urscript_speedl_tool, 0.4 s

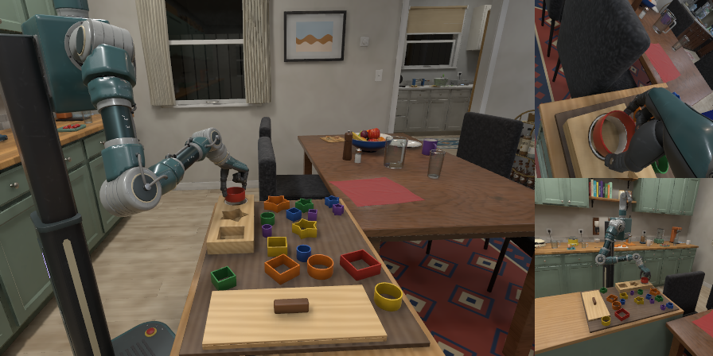R -121 398 997, 1 100 0, 73 0 68, 46, tips 15 4 125, 14 86 125, 6 45 63, -10 43 56, -22 41 51. Base. Camera 492, -1 34 94, 100 2 0

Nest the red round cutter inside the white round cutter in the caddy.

speedl(in_tool([-0.003, 0.003, 0.012, 0.00, 0.00, 0.00]), a=5)
rq_move(173)
set_thumb([0.000, 0.000, 0.000])
set_index([0.000, 0.000, 0.000])
set_middle([0.000, 0.000, 0.000])
set_ring([0.000, 0.000, 0.000])
set_little([0.000, 0.000, 0.000])
set_base([0.000, 0.000, 0.000])
